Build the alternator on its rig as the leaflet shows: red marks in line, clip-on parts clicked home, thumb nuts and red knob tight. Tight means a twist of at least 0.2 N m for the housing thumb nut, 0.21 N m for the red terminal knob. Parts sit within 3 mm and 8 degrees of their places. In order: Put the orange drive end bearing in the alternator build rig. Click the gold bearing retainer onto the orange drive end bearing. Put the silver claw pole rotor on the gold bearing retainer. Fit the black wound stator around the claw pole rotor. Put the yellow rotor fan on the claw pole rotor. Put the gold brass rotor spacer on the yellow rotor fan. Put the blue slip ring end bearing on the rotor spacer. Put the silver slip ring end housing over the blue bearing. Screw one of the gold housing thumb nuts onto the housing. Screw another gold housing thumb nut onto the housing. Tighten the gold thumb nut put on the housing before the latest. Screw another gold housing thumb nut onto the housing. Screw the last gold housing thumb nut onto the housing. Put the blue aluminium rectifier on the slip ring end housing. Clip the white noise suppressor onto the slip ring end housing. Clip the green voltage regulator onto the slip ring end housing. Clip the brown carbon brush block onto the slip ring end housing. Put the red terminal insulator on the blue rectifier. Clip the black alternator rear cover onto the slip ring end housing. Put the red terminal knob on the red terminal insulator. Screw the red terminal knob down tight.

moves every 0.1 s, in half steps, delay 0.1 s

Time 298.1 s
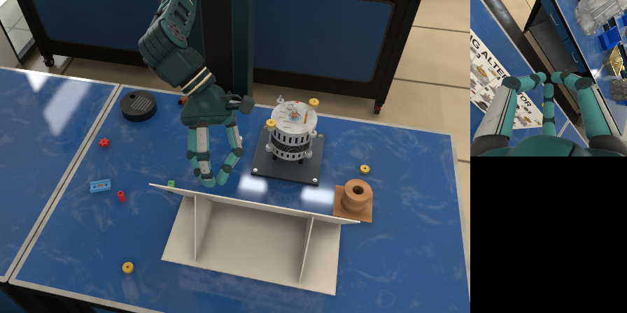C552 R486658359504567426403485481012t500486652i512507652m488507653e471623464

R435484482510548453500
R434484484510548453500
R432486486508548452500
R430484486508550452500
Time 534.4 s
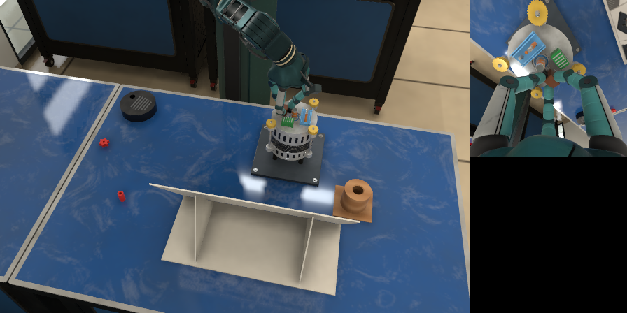C552 R530701448500600500401500488017t500485651i516509651m486508650e486651505

Rt501506497i484488490m510502497
Rt501505497i484488489m510502497
Rt501506497i484488489m510502497
Rt501506498i484488490m510502497
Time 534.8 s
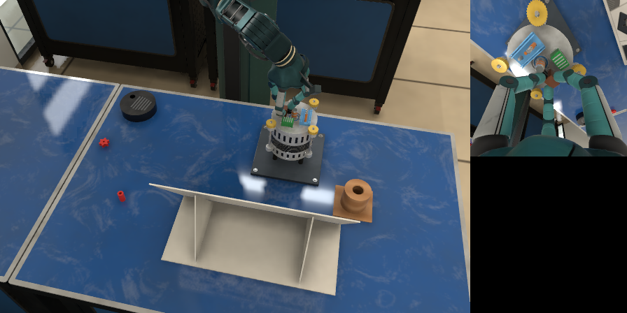C552 R530701448500600500401500488017t500485651i516509651m486508650e486651506

Rt501503499i491494496m505501499
Rt500499500i500500501m500500501
Ri501500500m499501500
Rt500498500i501500500m498501500
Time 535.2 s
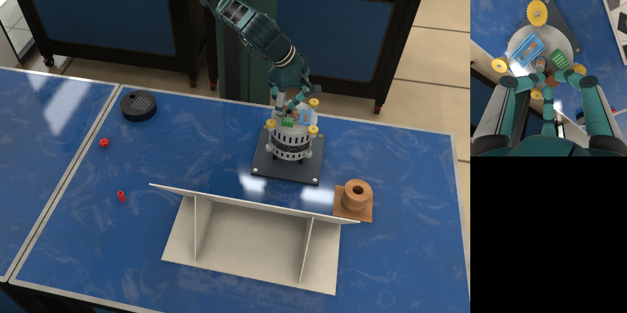C552 R530701448500600500401500488018t500484651i517510652m486508651e486651506

Rt500498500i501500499m498501500
Rt500498500m498501500
Rt500498500
Ri501501500
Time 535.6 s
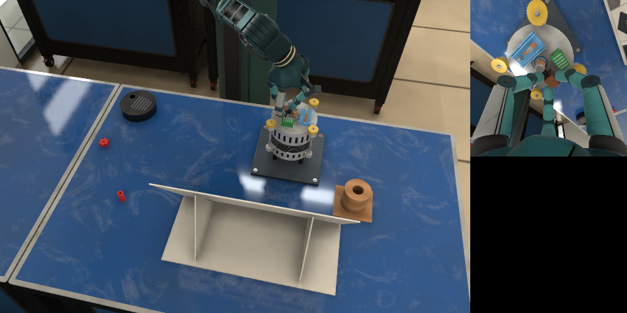C552 R530702448500600500401500487023t500482651i519511651m483510651e486651506

hold
hold
R500478500
R500462500
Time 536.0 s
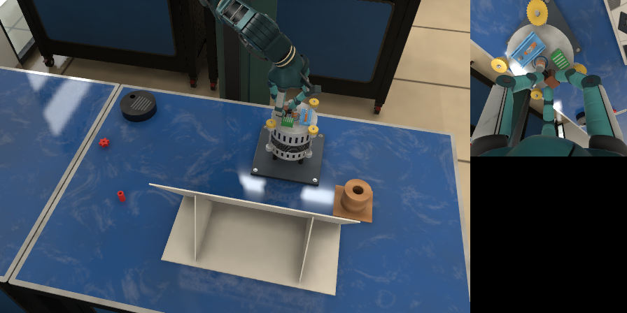C552 R530701448500600500401500487024t500481651i519511651m483510651e486651506

R500468500t500498501m499501501
R498488499t500499502i500500501m499500502
R495498497t500500501i498499500m501499500
R492502494t500511495i485492493m514492492
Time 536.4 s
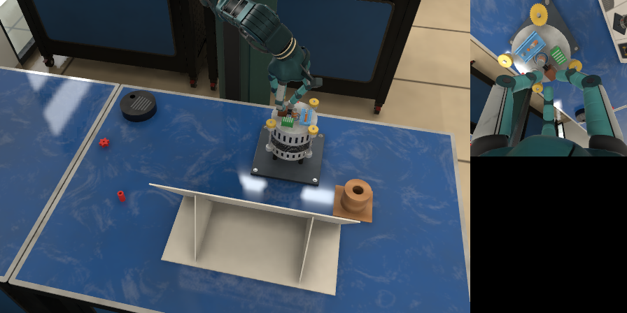C552 R530696448500600500401500488026t500480652i520511652m482510652e486650505

R493504496t500503500i498499500m503498500
R497506498t500501502i500500503
Rt500499503i503502504m497502504
Rt500503501i498499502m501499502
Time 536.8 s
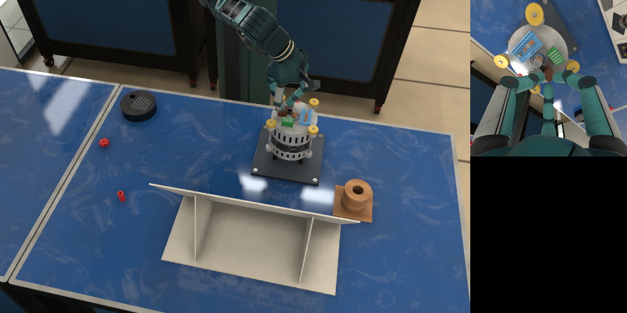C552 R529697447500600500401500488016t500484652i515509652m487508651e485650505

Rt500505500i496497500m503498501
Rt500505500i495497500m504498500
Rt500505500i495497500m505497500
Rt500505500i495497500m505497500
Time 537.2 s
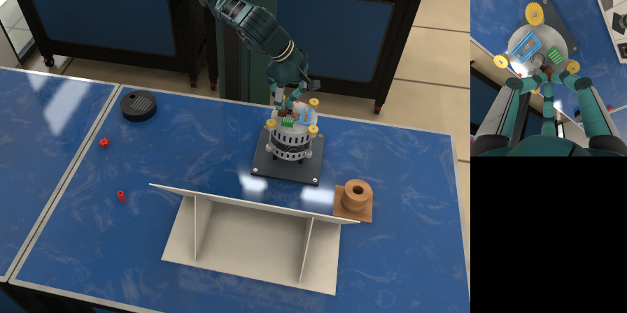C552 R529697447500600500401500488009t500489653i512507653m489506653e485650505

Rt500505500i495497500m505497500
Rt500503499i495497498m504498498
Rt500505498i494496497m506496497
Rm507496496
Rt500505498
Ri494497497
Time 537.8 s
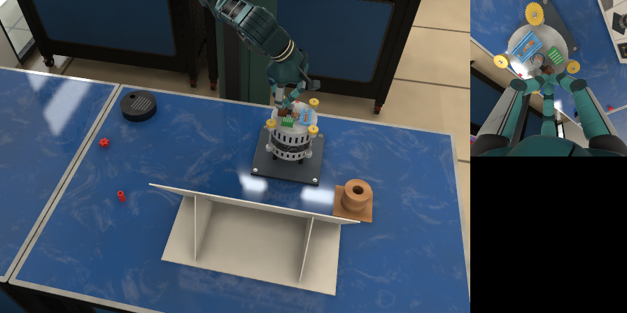C552 R529697447500600500401500488000t500493653i507504653m493504653e485650505

hold
R500504500
R500508500
R500510500
R500510500
R500512500t500515491i481489487m519489487
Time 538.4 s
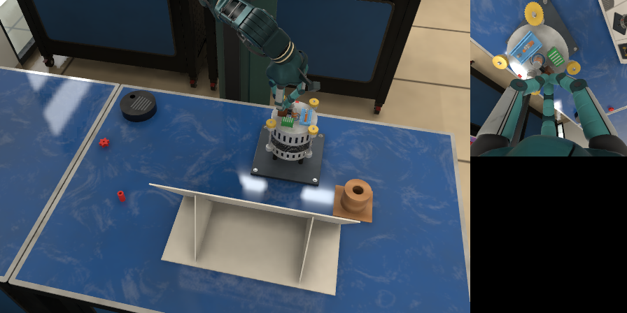C552 R529698447500600500401500488000t500493653i507504653m493504653e485650505

R500516500t500528480i466481469m534480469
R500520500t500537469i458476452m542476452
R499522502
R497522501
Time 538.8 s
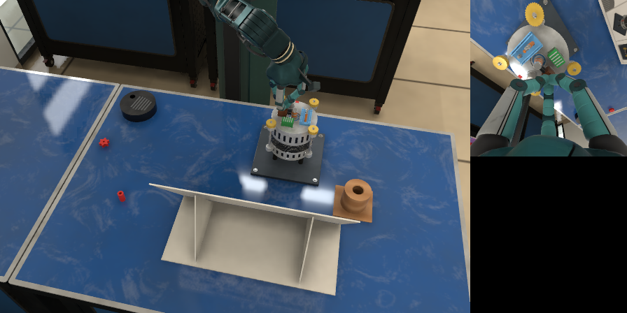C552 R529699447500600499401500488000t500494652i506503652m495503652e486650505

hold
hold
R497510501
R497498501
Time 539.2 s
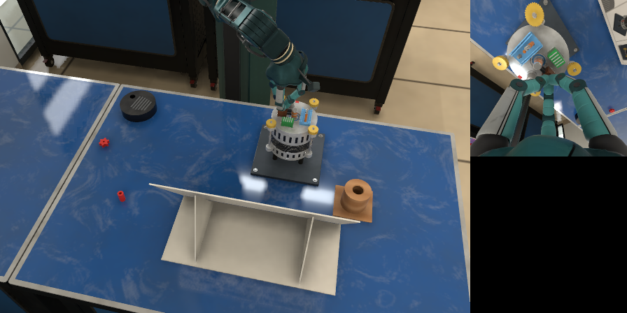C552 R529699447501600499401501488000t500495652i505503652m495503652e485650505

R499492502
R500488500
hold
hold
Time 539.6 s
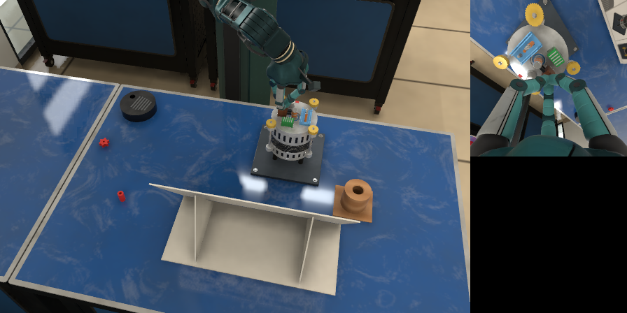C552 R529698447500600500401500488000t500495652i505503652m495503652e485650505

hold
hold
hold
Rt500533473i462478457m539478457
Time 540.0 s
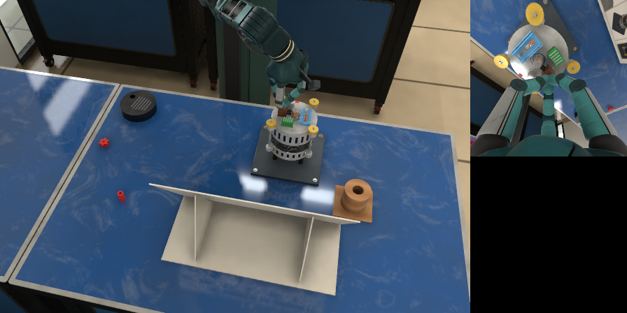C552 R529697447500600500401500488000t500495652i505503652m495503652e486650505

R497486501500502500500t500529476i466480463m535480463
R494462501t500511489i483490483m517490483
R480454494500508500500t500488498i507504498m493504498
R458464484500518500500t500480501i517510502m483510502
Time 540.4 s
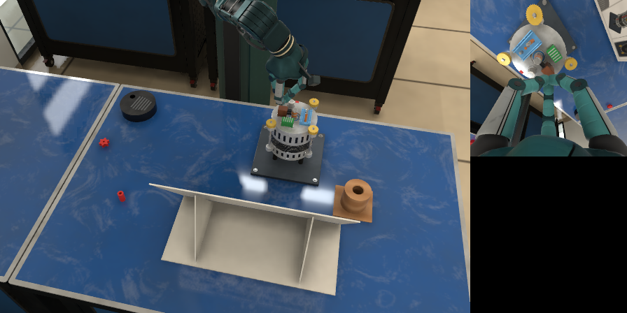C552 R528692447500600500401500489000t500493650i506503650m494503650e485650504

R429484473500530500500
R402498463500540500500t500490502
R385508459500546500500t500498501i504502501m496502501
R382510456500548500500
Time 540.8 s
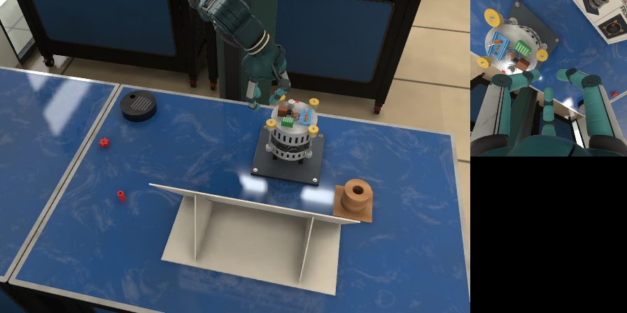C552 R515689442500600500400500509032t500475652i521512653m479512653e479651504

R382510456500550500500t500501500
R384510458500550500500t500501500i499500500m501500500
R382510456501550503500t500501500
R382510456501548503500
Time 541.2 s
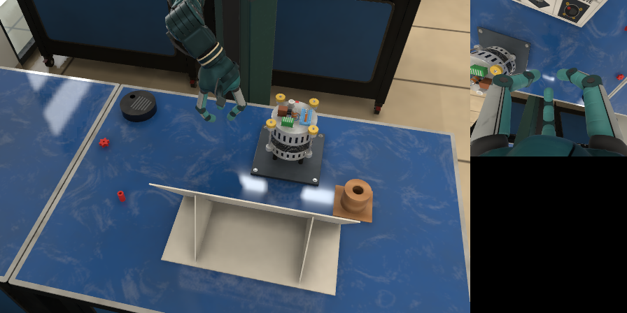C552 R490691433501600500410501543033t500475652i522513653m478512653e468653504

R382510456499548502500t500501501i499499500m501499500
R384510458499548502500
R382508456499548502500t500501500
R382508456499550502500
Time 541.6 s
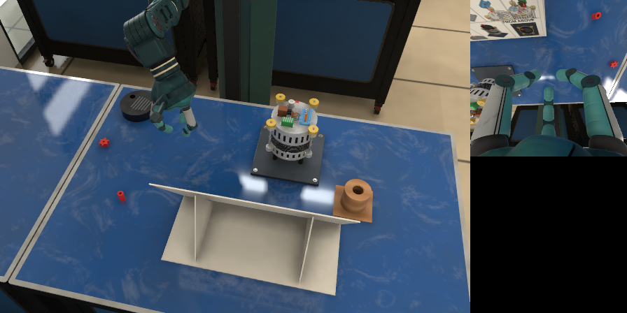C552 R461694423500600501434500575031t500476653i520512653m480512653e459650501

R383510455499550502500
R385510456499548502500
R393508459499544502500
R405506465497540501500
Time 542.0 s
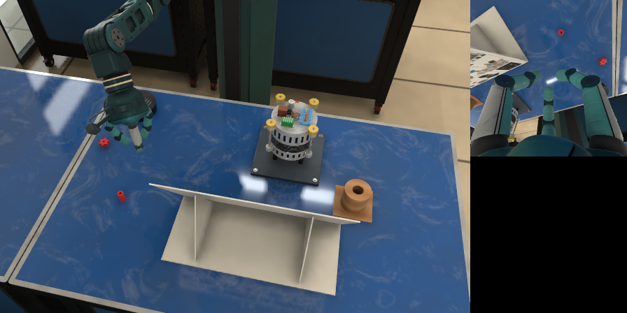C552 R436696414500600501465499594030t500477653i520512653m480512653e449643495

R425504471497532501500
R449504480499522502500
R472502488499512502500
hold
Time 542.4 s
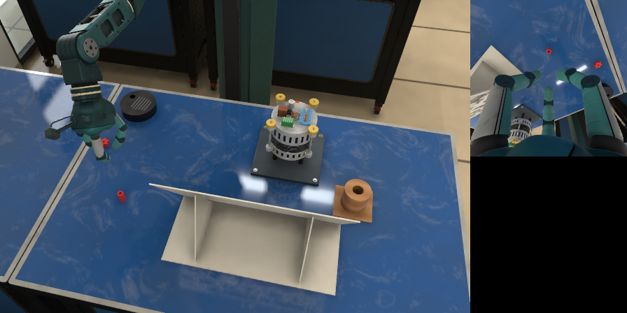C552 R422697409501600501485500599030t500477653i520512653m480512653e441634489

R498500499
hold
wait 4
R501500498
hold
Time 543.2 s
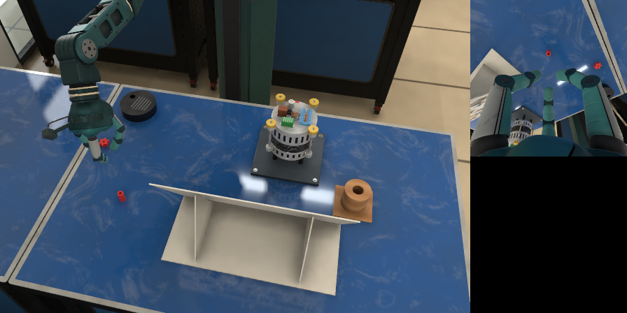C552 R421697409500600500486500599030t500477653i520512653m480512653e441633488

hold
hold
R500502500
R500512500e502512501
R500524500e502528501
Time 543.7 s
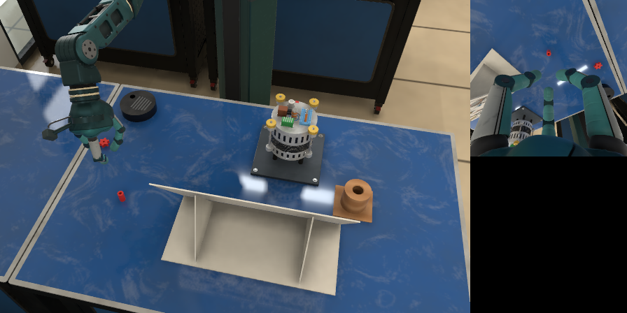C552 R422698408500600500486500599030t500477653i520512653m480512653e441632488

R499538502e502542501
R500548500e500544500
R500558500e501542498
R500550500e501542498
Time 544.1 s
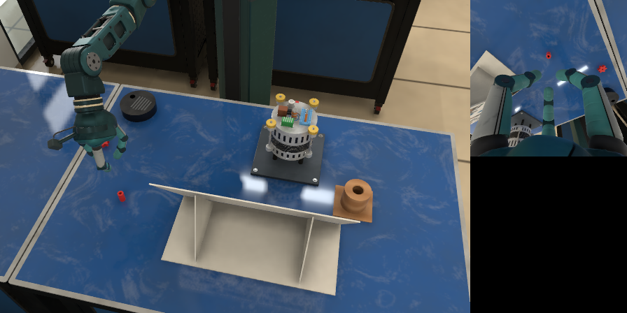C552 R422707409500600500486500599030t500477653i520512653m480512653e441640488

R500542500e500542500
R500540500e500542500
R500542500e500542500
R500542500e500544500
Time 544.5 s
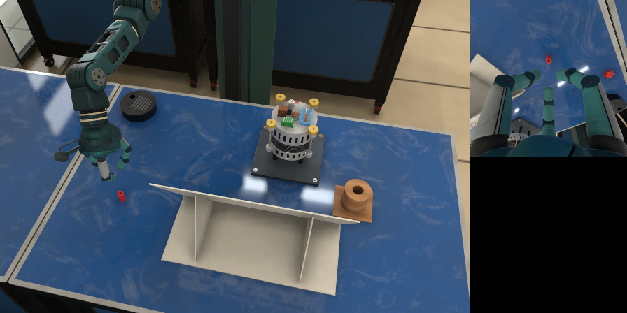C552 R422716408500600500486500599030t500477653i520512653m480512653e441649488

R500544500e500544500
R500542500e500544500
R500544500e500544500
R500544500e500544500
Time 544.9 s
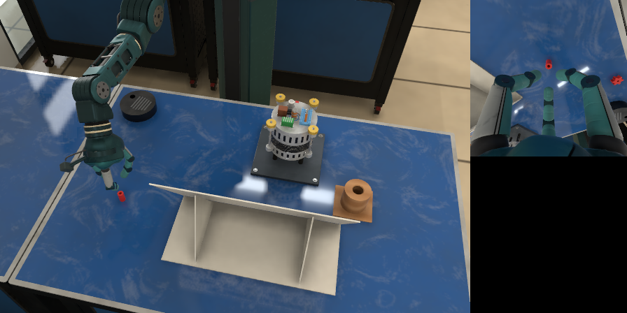C552 R422725408500600500486500599030t500477653i520512653m480512653e441658488

R500544500e500544500
R500538500e502546501
R500526500e501544503
R499512502
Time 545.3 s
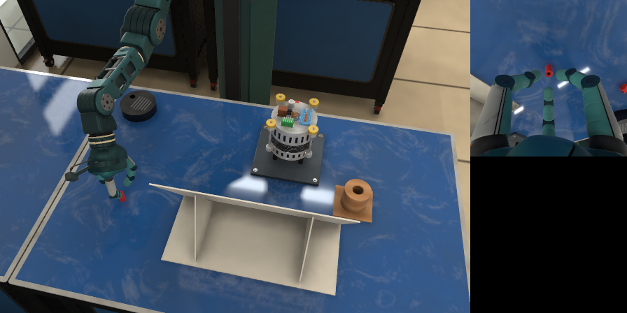C552 R422734408500600500486500599030t500477653i520512653m480512653e441667488

hold
hold
hold
R500502500
hold
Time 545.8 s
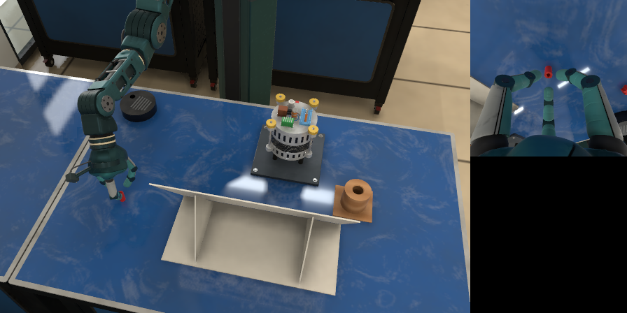C552 R422735409500600500486500599030t500477653i520512653m480512653e441670488

R501504498500502500500
R501506498500504500500
R500512500500504500500
R500516500
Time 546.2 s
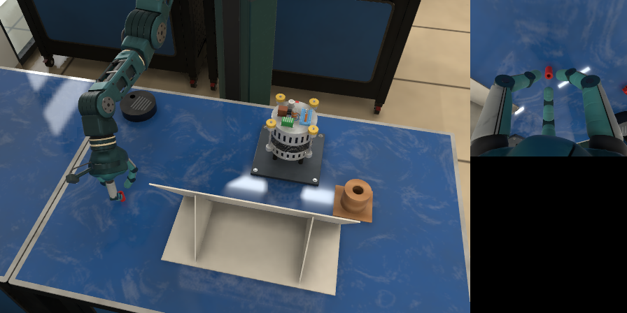C552 R422736408500600500487500599030t500477653i520512653m480512653e441670488

R500520500
R498520499
R500518500
R500514500
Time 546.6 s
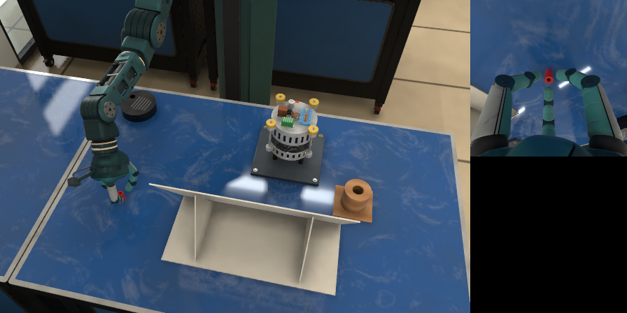C552 R422739408500600500488500599030t500477653i520512653m480512653e441669487

R500508500
hold
hold
Rt500501500i498499500m502499500
Rt500505500i495497500m505497500
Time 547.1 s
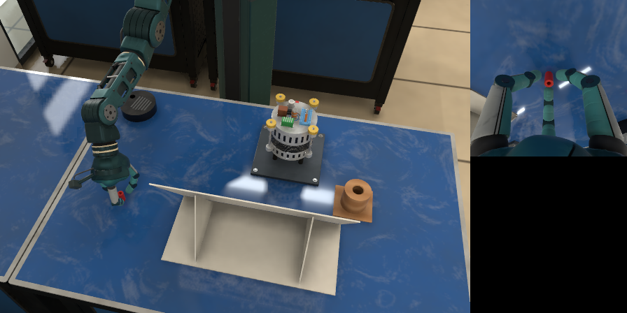C552 R421741408500600500488500599030t500477653i520512653m480512653e440668486

hold
Rt500505500i495497500m505497500
Rt500505500i495497500m505497500
Rt500505500i495497500m505497500
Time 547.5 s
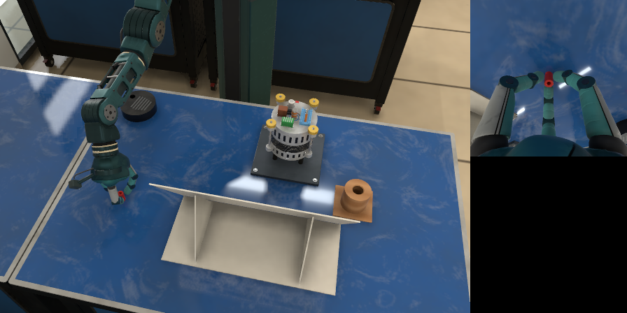C552 R421741408500600500488500599018t500483653i515509653m485508653e440668486

Rt500505500i495497499m505497499
Rt500502499i497498498m504498498
Rt500505497i492495495m509495495
Rt500509495i487492492m513492492
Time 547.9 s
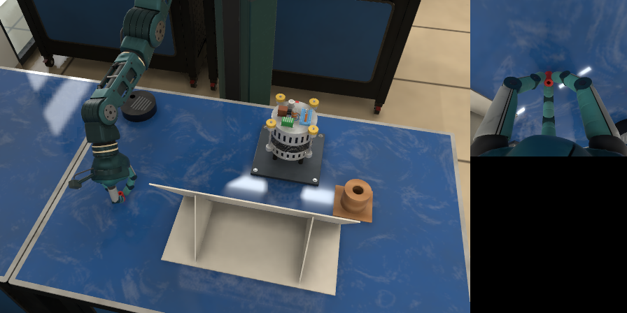C552 R421741408500600500488500599012t500485653i512507653m488507653e440668486

Rt500511494i486492491m514492491
Ri486492492
hold
hold
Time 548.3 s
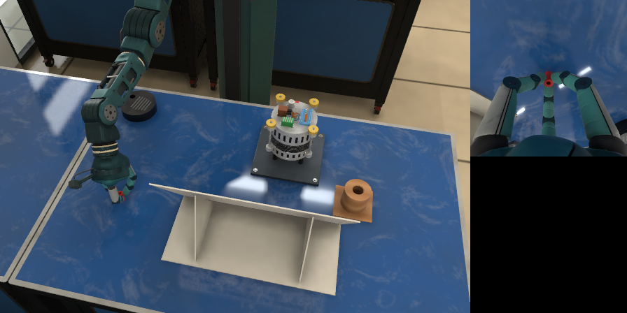C552 R421741408500600500488500599010t500486652i512507652m489506652e440668486

R500498500
R500490500e502492501
R500474500e502476501
R500458500e502466501
R501448503e502468504
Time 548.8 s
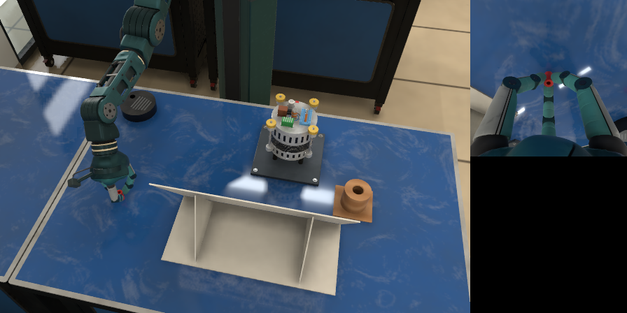C552 R421740408500600500488500599010t500486652i512507652m489506652e440666487

R501452503e502464504
R500458500e502460501
R500464500e501458498
R500462500e500460500
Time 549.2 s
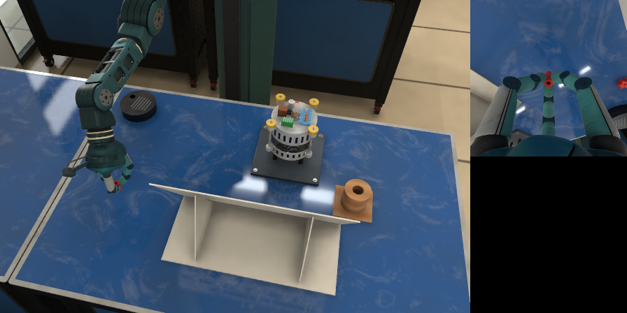C552 R421729408500600500488500599010t500486652i512507652m489506652e441658487

R500460500e500460500
R500460500e500460500
R500462500e500460500
R500472500e499456497
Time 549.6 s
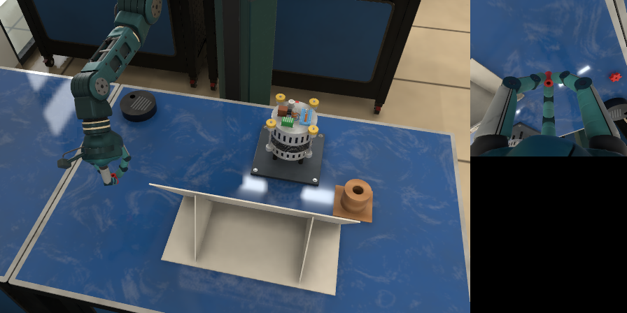C552 R421720408500600500488500599010t500486652i512507652m489506652e441650487

R500486500e499466497
Re501486498
hold
hold
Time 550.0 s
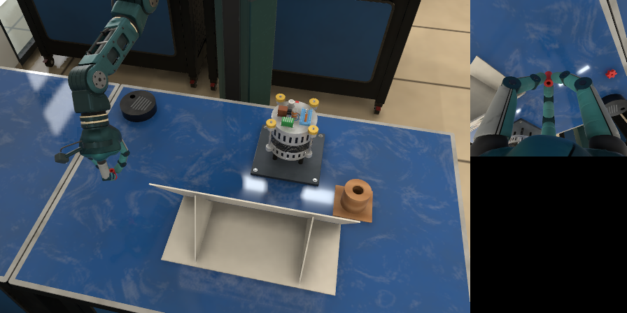C552 R422717408500600500488500599010t500486652i512507652m489506652e440643486

hold
R526490508500494500500
R556480516500488500500
R589472526500482500500
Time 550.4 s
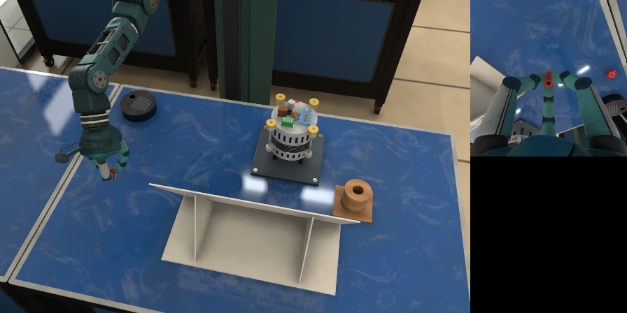C552 R423716408500600500487500599010t500486652i512507652m489506652e442646488

R608466530500478500500
R620464533502476501500
R620462533502476501500
R618462532501476498500
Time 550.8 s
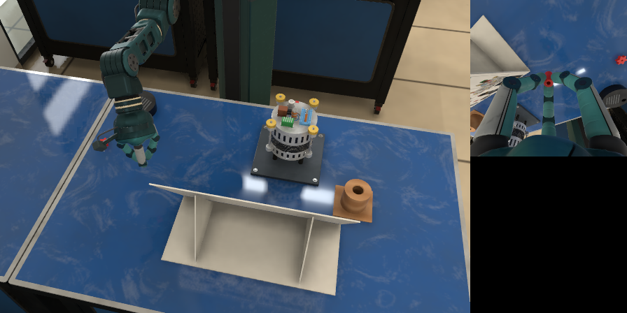C552 R444709414499600499472501596010t500486652i512507652m489506652e453658496

R618462532501474498500
R621462531503474499500i487491492m512493493
R621462531503474499500i487491492
R620460530501476498500i487491492
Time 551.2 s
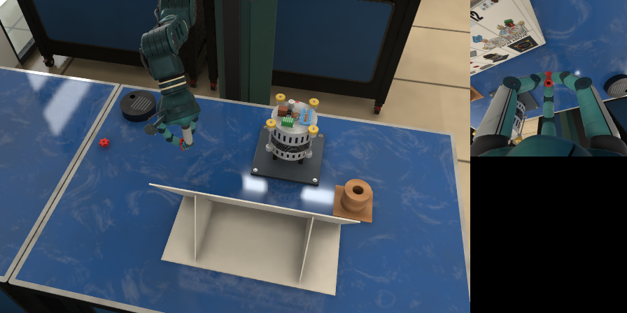C552 R469701421499600499455500589010t500486652i512507652m489506652e463663500

R618460532501476498500i487491492
R617462534501476498500i487491492
R618462532501474498500i487491492
R618460532501474498500i487491492
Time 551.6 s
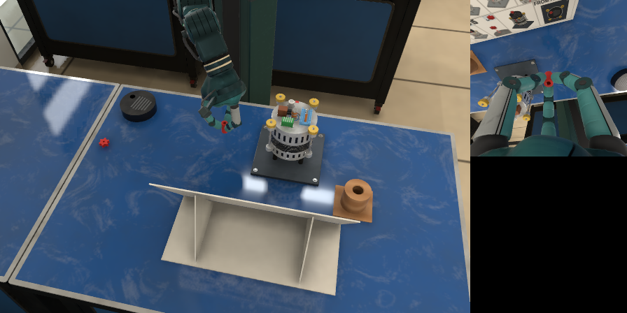C552 R495693427500600500440500580010t500486652i512507652m489506652e474663501

R618460532500476500500i487491492
R617462531500476500500i487491492
R617462531501476498500i487491492
R608466530501478498500i487491492
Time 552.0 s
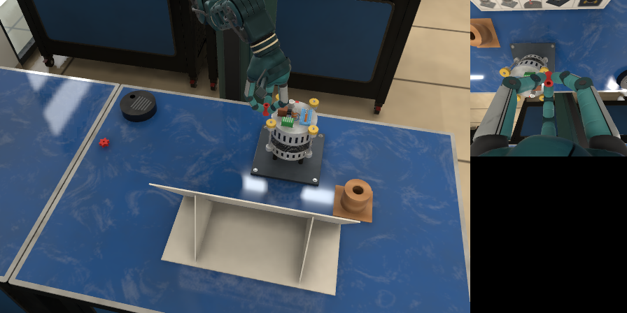C552 R520685433499600499426500568010t500486652i512507652m489506652e486659500

R593476527500480500500i487491492
R571500519500484500500i487491492
R547524513501490498500i487491492
R524536507501494498500i487491492
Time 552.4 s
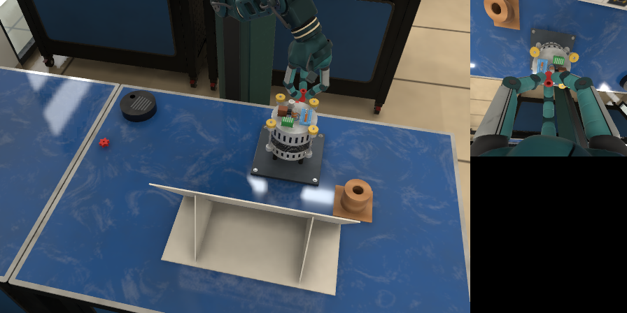C552 R540681439499600500417499556010t500486652i512507652m489506652e496654499

R508534503i487491492
R500522500i487491492
Ri487491492
Ri487490492
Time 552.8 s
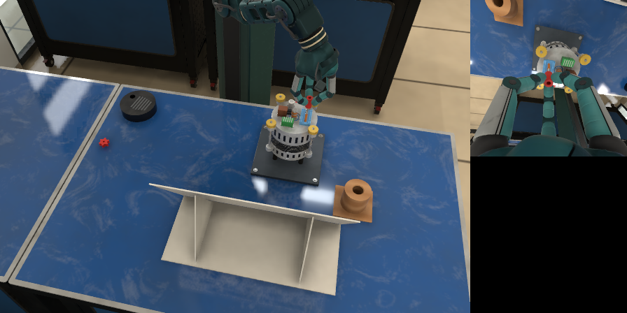C552 R543687439500600500416499554010t500486652i512507652m489506652e497655501

Ri487490492
Ri487490492
Ri487490492
R499500502i487490492
R499502502i487490492
R499504502i487490492
Ri488490492
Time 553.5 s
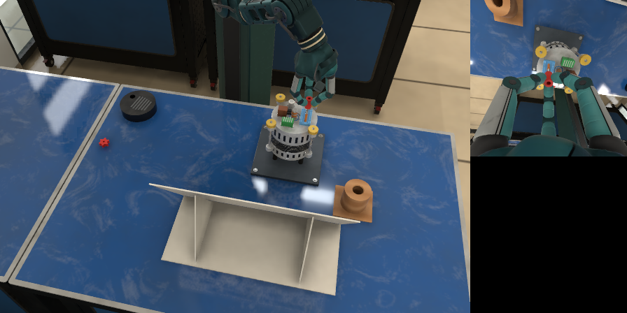C552 R543687440500600500416500554010t500486652i512507652m489506652e497655501

R500504500i488490492
R500506500i488490492
R500508500i488490492
R500508500i488490492
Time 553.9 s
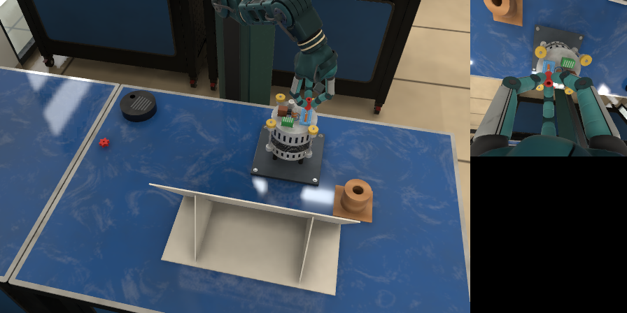C552 R543688440500600500416500554010t500486652i512507652m489506652e497656501

R500506500i488490492
Ri488490492
Ri488490492
Ri488490492
Ri488490492
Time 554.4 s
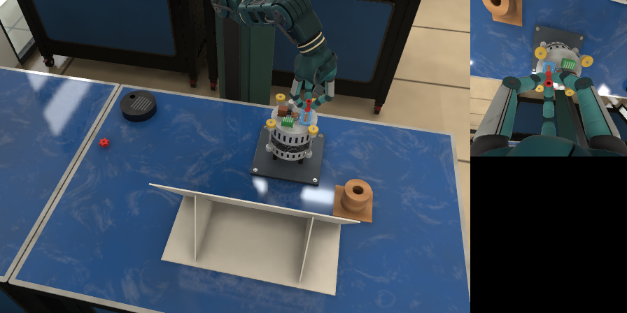C552 R543690440500600500416500554010t500486652i512507652m489506652e496656501

R500506500i488490492
R500518500i488490492
R499528502i488490492
R499530502i488490492
R500530500i488490492
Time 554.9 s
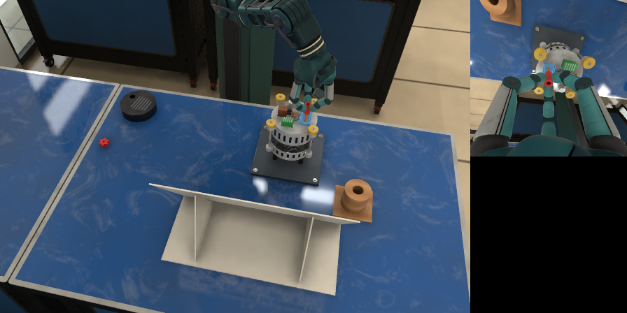C552 R543692440500600500416500554010t500486652i512507652m489506652e496657502

R500530500i488490492
R500524500i488490492
R500516500i488490492
Ri488490492
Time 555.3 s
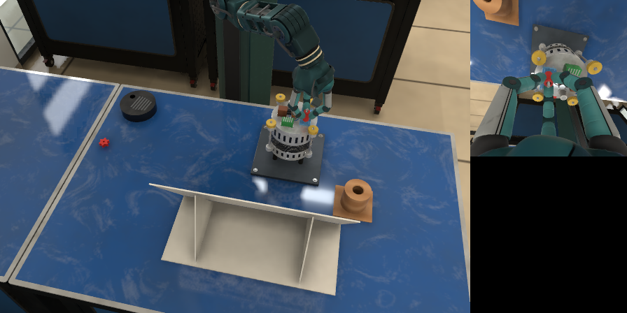C552 R543699440500600500416500554010t500486652i512507652m489506652e495658503

Ri488490492
R500500500i488490492
Ri488490492
Ri488490492
Rt500505498i494495497m506496497
Rt500499500i499500500m501500500
Ri501500500m499500500
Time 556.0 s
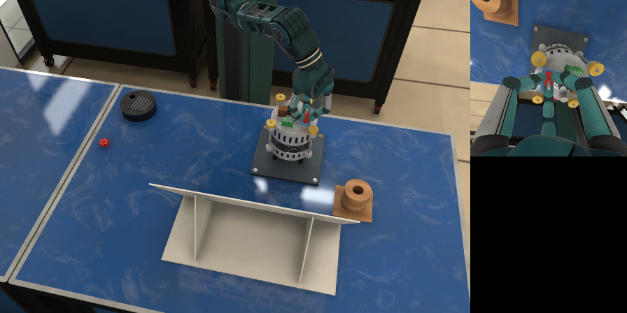C552 R543700440500600500416500554011t500486652i512507652m489507652e495659504

Rt500499500i501501500m499501500
Rt500498499i502501499m498501499
Rt500497499i502501499m498501499
Rt500495500i505503500m495503500
hold
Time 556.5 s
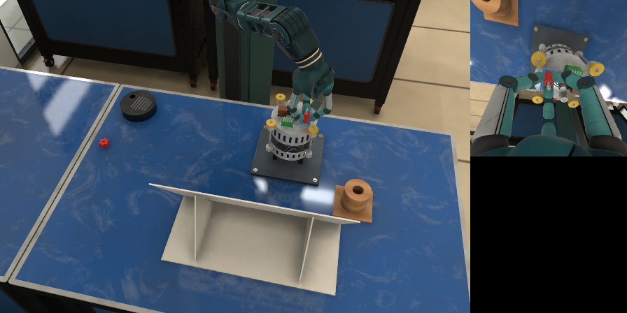C552 R543700440500600500416500554017t500482651i515508652m486508652e495659504

hold
hold
hold
hold
R500470500
